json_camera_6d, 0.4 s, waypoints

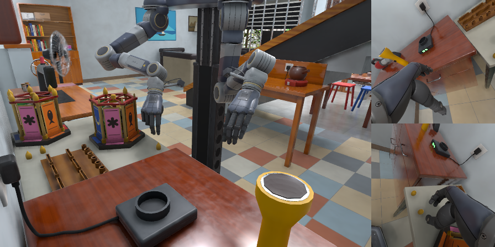R -113 23 898, -1 93 37, -9 37 -92, 30, tips 15 24 124, 24 69 126, 6 70 125, -10 40 66, -21 39 59. L 157 28 716, -1 93 37, 60 -29 74, 96, tips 15 12 123, 21 -106 124, 4 -106 125, -13 -107 122, -28 -104 102. Base. Camera 1181, 1 -93 -37
{"right": {"position": [-0.113, 0.023, 0.898], "rotation": [0.996, 0.039, -0.076, -0.085, 0.372, -0.924], "gripper": 0.030, "thumb": [0.015, 0.024, 0.124], "index": [0.024, 0.069, 0.126], "middle": [0.006, 0.070, 0.125], "ring": [-0.010, 0.040, 0.066], "little": [-0.021, 0.039, 0.059]}, "left": {"position": [0.157, 0.028, 0.716], "rotation": [-0.798, -0.230, 0.557, 0.602, -0.291, 0.744], "gripper": 0.096, "thumb": [0.015, 0.012, 0.123], "index": [0.021, -0.106, 0.124], "middle": [0.004, -0.106, 0.125], "ring": [-0.013, -0.107, 0.122], "little": [-0.028, -0.104, 0.102]}, "base": [0.000, 0.000, 0.000]}

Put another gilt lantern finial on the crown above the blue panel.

{"right": {"position": [-0.108, 0.059, 0.907], "rotation": [0.993, 0.059, -0.105, -0.119, 0.367, -0.923], "gripper": 0.030, "thumb": [0.015, 0.024, 0.124], "index": [0.024, 0.069, 0.126], "middle": [0.006, 0.069, 0.125], "ring": [-0.010, 0.040, 0.066], "little": [-0.021, 0.039, 0.059]}, "left": {"position": [0.157, 0.028, 0.715], "rotation": [-0.798, -0.229, 0.557, 0.602, -0.291, 0.744], "gripper": 0.096, "thumb": [0.015, 0.012, 0.123], "index": [0.021, -0.106, 0.124], "middle": [0.004, -0.106, 0.125], "ring": [-0.013, -0.107, 0.122], "little": [-0.028, -0.104, 0.102]}, "base": [0.000, 0.000, 0.000]}
